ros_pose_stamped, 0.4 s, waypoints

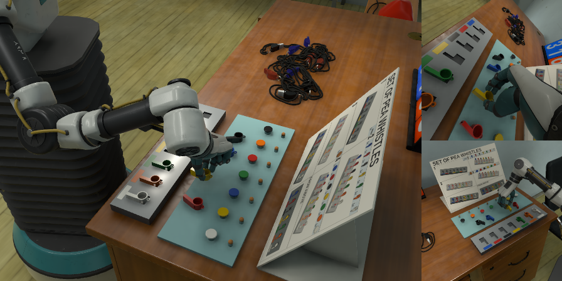R 519 -345 55, 0 -1 -100, 38 92 -1, 17, tips 15 30 124, 24 63 126, 6 62 125, -10 40 60, -21 39 54. Camera 570 -971 701, -5 75 -66, 100 7 0
pose: {position: {x: 0.5191, y: -0.3445, z: 0.0552}, orientation: {x: 0.196, y: 0.981, z: -0.004, w: 0.003}}
gripper: {position: 0.0171}
thumb: {thumb_x: 0.0148, thumb_y: 0.0302, thumb_z: 0.1242}
index: {index_x: 0.0236, index_y: 0.0625, index_z: 0.1260}
middle: {middle_x: 0.0062, middle_y: 0.0621, middle_z: 0.1254}
ring: {ring_x: -0.0097, ring_y: 0.0398, ring_z: 0.0599}
little: {little_x: -0.0211, little_y: 0.0394, little_z: 0.0544}

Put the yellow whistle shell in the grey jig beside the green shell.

pose: {position: {x: 0.4646, y: -0.2823, z: 0.0649}, orientation: {x: 0.162, y: 0.987, z: 0.000, w: 0.001}}
gripper: {position: 0.0029}
thumb: {thumb_x: 0.0157, thumb_y: 0.0387, thumb_z: 0.1223}
index: {index_x: 0.0228, index_y: 0.0570, index_z: 0.1245}
middle: {middle_x: 0.0061, middle_y: 0.0588, middle_z: 0.1243}
ring: {ring_x: -0.0101, ring_y: 0.0412, ring_z: 0.0572}
little: {little_x: -0.0213, little_y: 0.0408, little_z: 0.0524}
